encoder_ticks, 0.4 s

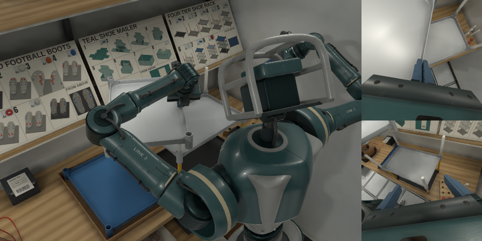R joints 99 110 -69 110 123 -77 -30, 349 -453 480, 61 42 -67, 57 -82 0, 110. L joints 115 17 -85 107 87 -77 60, 427 -59 462, 46 -29 -84, -56 -83 -2, 3. Torso joints 505. Base. Camera -310 601 1127, 60 -53 -60, -67 -74 -1
3174,3303,1264,3300,3442,1169,1707,110,3353,2242,1075,3267,3043,1167,2727,3,505,0,0,2048

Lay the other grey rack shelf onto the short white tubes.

3174,3304,1264,3301,3443,1170,1707,110,3327,2175,1101,3214,3072,1226,2560,0,505,0,0,2048
